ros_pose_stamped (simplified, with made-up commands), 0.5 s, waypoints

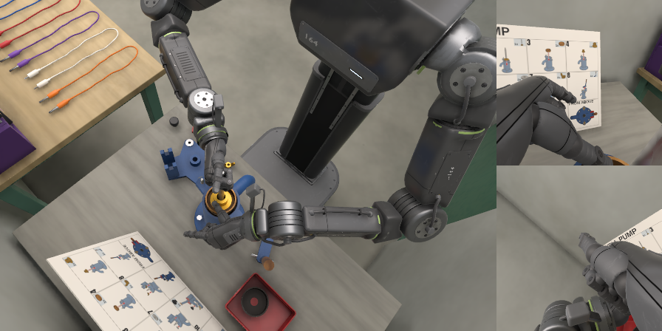R 439 46 374, -13 99 2, 99 13 1, 0, tips 46 84 66, 19 38 45, 4 38 44, -11 36 40, -24 32 46. L 513 3 221, -1 -75 -67, -100 1 1, 53, tips 17 3 106, 12 -89 104, 5 -36 62, -8 -34 56, -18 -33 50. Base. Camera 616 145 962, -34 -20 -92, -68 73 9
right_pose: {position: {x: 0.4389, y: 0.0464, z: 0.3743}, orientation: {x: -0.457, y: -0.528, z: -0.475, w: 0.536}}
right_gripper: {position: 0.0000}
right_thumb: {thumb_x: 0.0456, thumb_y: 0.0843, thumb_z: 0.0656}
right_index: {index_x: 0.0191, index_y: 0.0379, index_z: 0.0455}
right_middle: {middle_x: 0.0041, middle_y: 0.0376, middle_z: 0.0438}
right_ring: {ring_x: -0.0105, ring_y: 0.0355, ring_z: 0.0401}
right_little: {little_x: -0.0236, little_y: 0.0316, little_z: 0.0460}
left_pose: {position: {x: 0.5129, y: 0.0035, z: 0.2210}, orientation: {x: 0.644, y: -0.647, z: 0.285, w: 0.292}}
left_gripper: {position: 0.0533}
left_thumb: {thumb_x: 0.0174, thumb_y: 0.0033, thumb_z: 0.1055}
left_index: {index_x: 0.0125, index_y: -0.0888, index_z: 0.1038}
left_middle: {middle_x: 0.0054, middle_y: -0.0363, middle_z: 0.0619}
left_ring: {ring_x: -0.0084, ring_y: -0.0335, ring_z: 0.0555}
left_little: {little_x: -0.0180, little_y: -0.0332, little_z: 0.0500}
base: {forward: 0.0000, left: 0.0000, turn_left: 0.000}

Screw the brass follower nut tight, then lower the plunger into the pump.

right_pose: {position: {x: 0.4378, y: 0.0453, z: 0.3745}, orientation: {x: -0.469, y: -0.531, z: -0.466, w: 0.530}}
right_thumb: {thumb_x: 0.0459, thumb_y: 0.0839, thumb_z: 0.0659}
right_index: {index_x: 0.0194, index_y: 0.0421, index_z: 0.0467}
right_middle: {middle_x: 0.0041, middle_y: 0.0413, middle_z: 0.0441}
right_ring: {ring_x: -0.0106, ring_y: 0.0378, ring_z: 0.0384}
right_little: {little_x: -0.0236, little_y: 0.0316, little_z: 0.0444}
left_pose: {position: {x: 0.5312, y: -0.0006, z: 0.2209}, orientation: {x: 0.644, y: -0.647, z: 0.285, w: 0.291}}
left_gripper: {position: 0.0653}
left_thumb: {thumb_x: 0.0093, thumb_y: 0.0172, thumb_z: 0.1004}
left_index: {index_x: 0.0125, index_y: -0.0890, index_z: 0.1039}
left_middle: {middle_x: 0.0055, middle_y: -0.0365, middle_z: 0.0616}
left_little: {little_x: -0.0176, little_y: -0.0327, little_z: 0.0497}
base: {forward: -0.0001, left: 0.0000, turn_left: 0.000}
